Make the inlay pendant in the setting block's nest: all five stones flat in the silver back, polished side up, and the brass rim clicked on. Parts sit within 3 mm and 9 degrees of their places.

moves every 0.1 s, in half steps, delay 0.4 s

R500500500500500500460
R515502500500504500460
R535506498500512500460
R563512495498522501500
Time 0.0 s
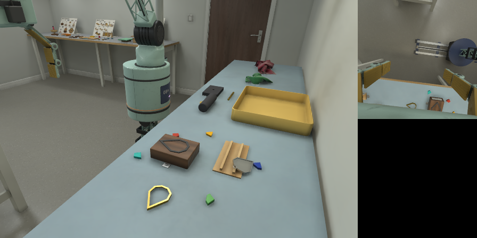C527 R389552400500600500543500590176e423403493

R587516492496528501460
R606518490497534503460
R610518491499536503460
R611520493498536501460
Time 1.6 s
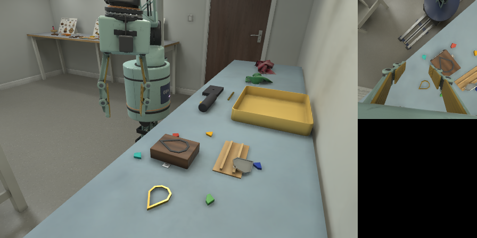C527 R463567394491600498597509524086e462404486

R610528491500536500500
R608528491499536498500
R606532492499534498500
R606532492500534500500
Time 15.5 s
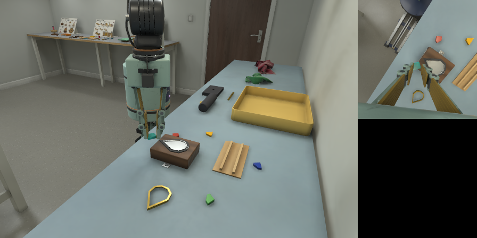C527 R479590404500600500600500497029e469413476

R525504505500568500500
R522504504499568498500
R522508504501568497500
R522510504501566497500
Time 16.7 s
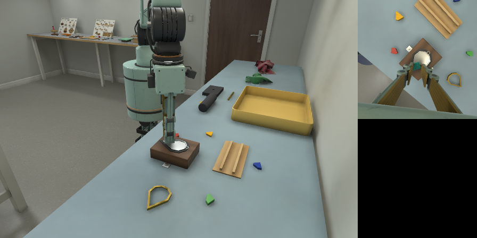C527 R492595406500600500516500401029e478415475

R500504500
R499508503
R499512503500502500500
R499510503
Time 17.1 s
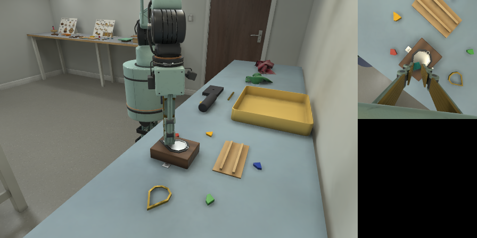C527 R492596406500600500514500401029e478416474

hold
R498502501
hold
hold
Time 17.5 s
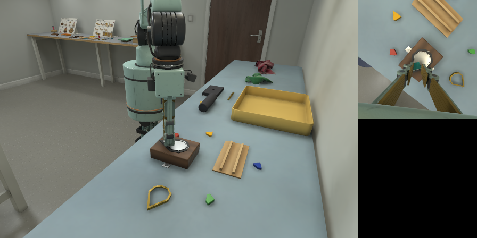C527 R492598407500600500514500401029e478416474

R500500500500500500503
hold
hold
hold
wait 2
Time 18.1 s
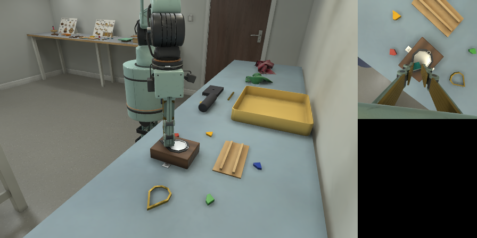C527 R491598407500600500513500401029e478417473

hold
R500490500500500500510
R504478499
R527470494
R555474487
R584484480
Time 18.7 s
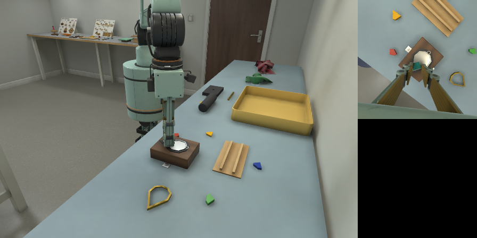C527 R491598407500600500513500401032e478417473

R602492477
R611500472
R611504474500502500500
R609508474
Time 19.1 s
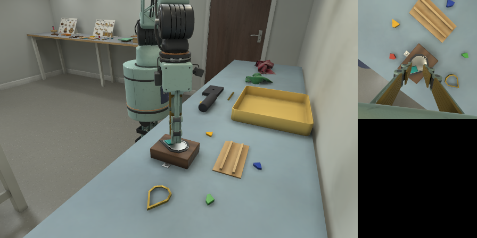C527 R499592405500600500513500401042e481415476

R609510474
R607512473
R607516475
R609520474
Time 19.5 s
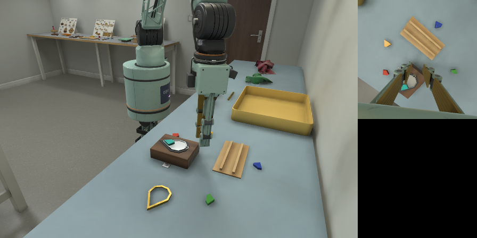C527 R523592400499600501512501401042e495420475

R605522474497502497500
R593526475
R576528483
R549528489
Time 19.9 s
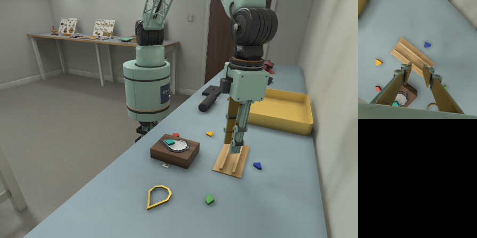C527 R546595394498600501512501401042e508429472

R525522492
R507512496
R502504499
hold
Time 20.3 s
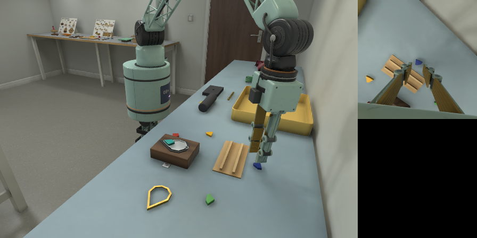C527 R565600390498600501511501401042e521439469

hold
R500508500499502498500
R500516500
R500524500500502500500
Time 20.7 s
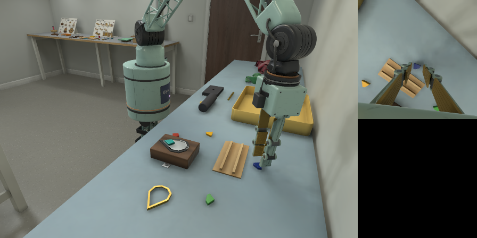C527 R567602390499600500511500401042e523442468

R500524500
R500518500
R498514501
hold
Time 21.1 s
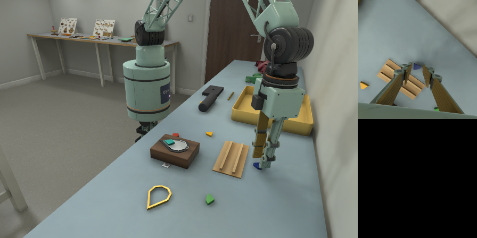C527 R567605390500600500510500401042e523442468

R500502500
hold
hold
R500500500500500500485
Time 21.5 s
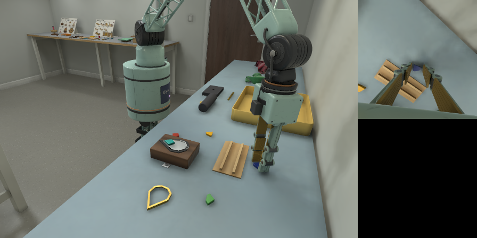C527 R567608390500600500510500400042e524445466

hold
hold
hold
hold
hold
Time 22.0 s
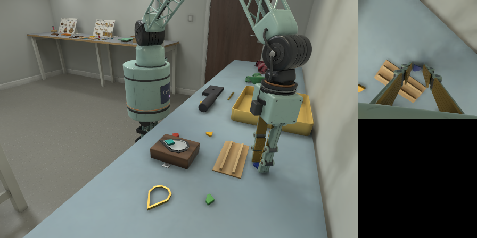C527 R567608390500600500510500400042e524445466

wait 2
R500490500
R498478501500498500500
R485468505500482500500
R469468508500462500500
R455470512500444500500
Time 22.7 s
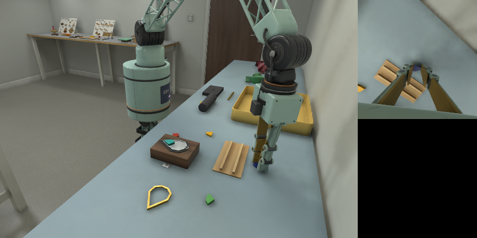C527 R567608390500600500510500400029e524445466

R448476514502434499500
R446482515503428501500
R444484515501428502500
R444484515501428502500
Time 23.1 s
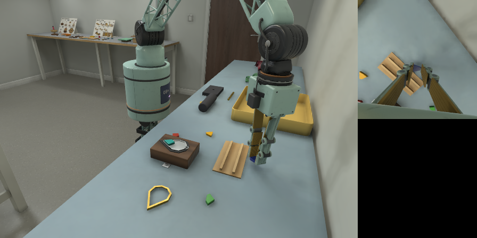C527 R562602391500600499529499404029e521440469

R444484515501428502500
R444488515503430501500
R444488515503430503500
R443490513501428504500
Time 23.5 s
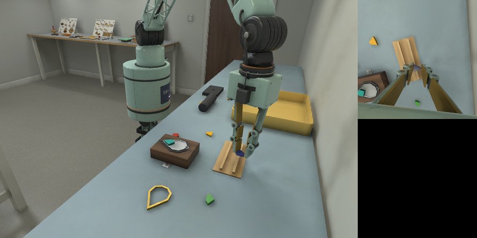C527 R550598394501600499574499433029e513432471

R444490515501428502500
R444490515501428502500
R444492515501428502500
R444494515501428504500
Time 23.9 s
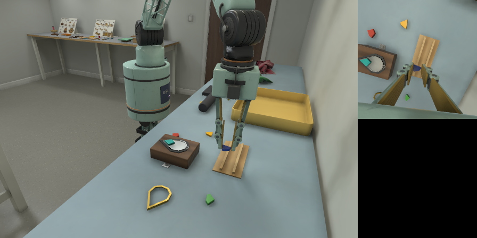C527 R538595397501600499598499480029e506426473

R444492515501428504500
R444494515501430502500
R443498513501430502500
R444498515501428502500
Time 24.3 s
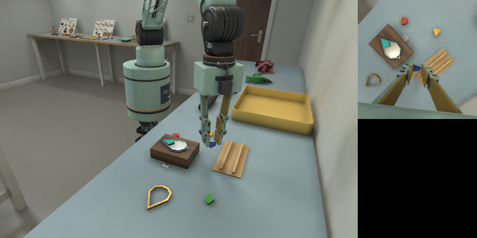C527 R526593400501600499594499534029e498421475

R446500515501430504500
R450504514501438502500
R459508511501446502500
R471510509501462502500
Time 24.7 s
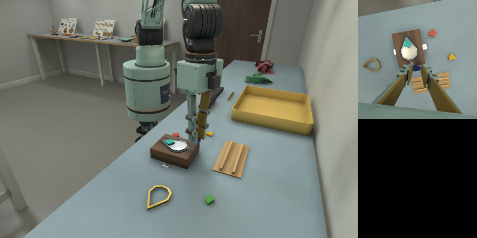C527 R514592403501600499563500578029e491417476

R485510505501478502500
R492508500
hold
hold
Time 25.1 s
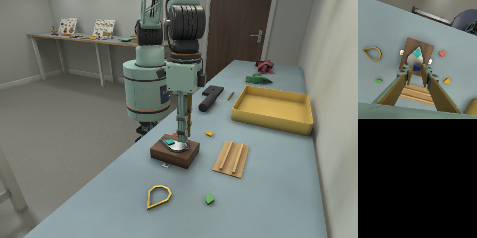C527 R504594406501600499523501597029e485415477

R501500502501500502500
hold
hold
R499508498
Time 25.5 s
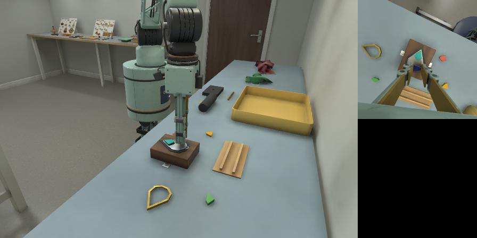C527 R502595406501600499517500599029e484416476

R501514497
R502516499
R500512500
R500508500
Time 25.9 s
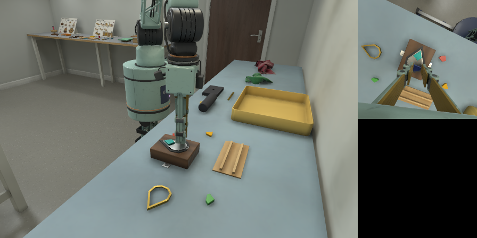C527 R503595406500600500517500599029e485416476

R502504499
hold
hold
hold
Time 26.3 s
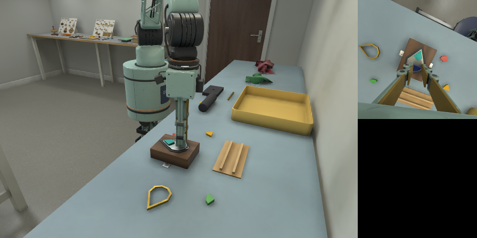C527 R503598406500600500517500599029e485418474

R501500502500500500503
hold
hold
hold
hold
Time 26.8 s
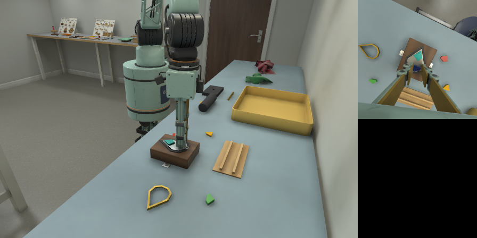C527 R503598406500600500517500599029e485418474

hold
R500490500500500500511
R503478501
R514470517500496500500
R529474533500488500500
R547484550500482500500
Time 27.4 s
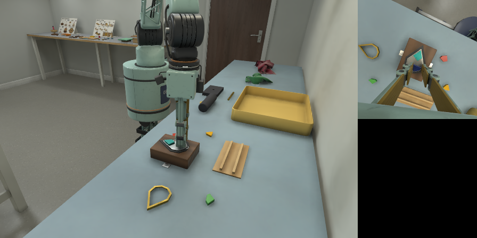C527 R503598406500600500517500599032e485418474

R559494563500476500500
R564506572502474499500
R564512572502476499500
R561520569502476499500
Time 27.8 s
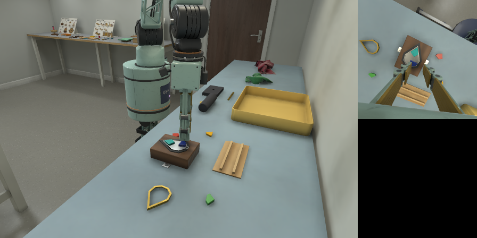C527 R507592411500600499511501599043e486414479

R561526567502476499500
R552530559504478499500
R541532546504484499500
R525530526501490497500
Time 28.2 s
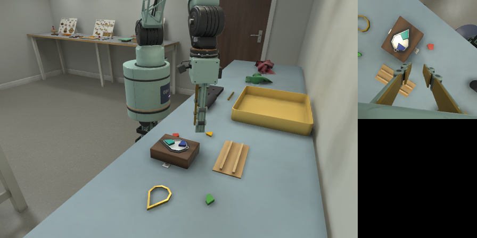C527 R521594426500600499493501600043e495410486

R513522515
R504512505
hold
hold
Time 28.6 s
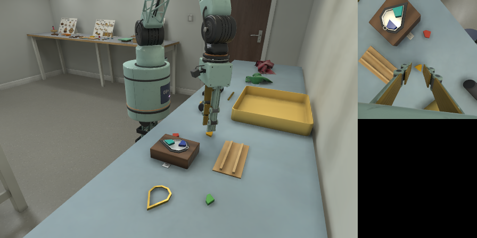C527 R530599437499600499480501598043e505411489

R498500501502500499500
R500500500
hold
hold
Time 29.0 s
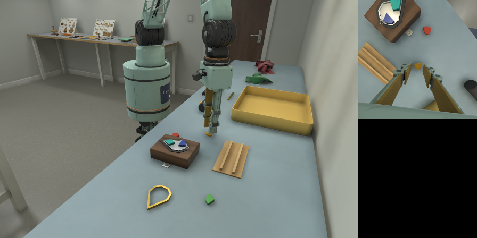C527 R532603439500600499478501597043e507413488

R501508497
R503518497
R503524497
R504522499
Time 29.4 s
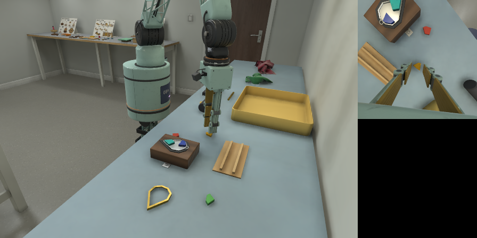C527 R532602439500600500478500597043e507413487

R502516499
R500512500
R498506501
R500502500
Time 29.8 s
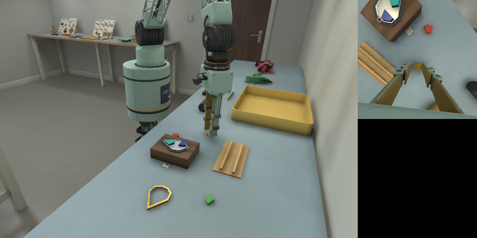C527 R532606438500600500478500597043e508416485

hold
hold
R500500500500500500486
hold
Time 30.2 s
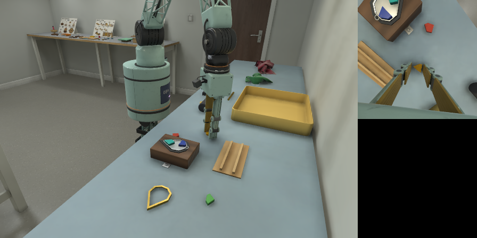C527 R532608438500600500478500597043e509417484

hold
hold
hold
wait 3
R500488500
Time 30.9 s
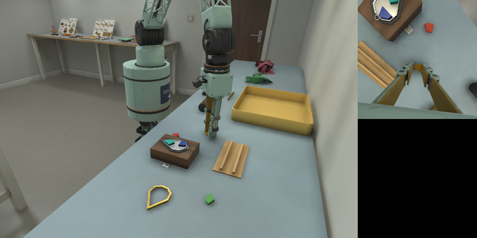C527 R532608438500600500478500597031e509417484

R497476499500502500500
R489466493500518500500
R480466483500536500500
R471468475500554500500
R466472471500564500500
R463476470500568500500
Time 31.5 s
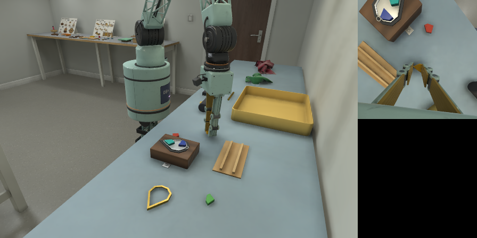C527 R532606438500600500478500598031e508416485

R463478470500570500500
R463480470500570500500
R461484470501568502500
R461484470501568502500
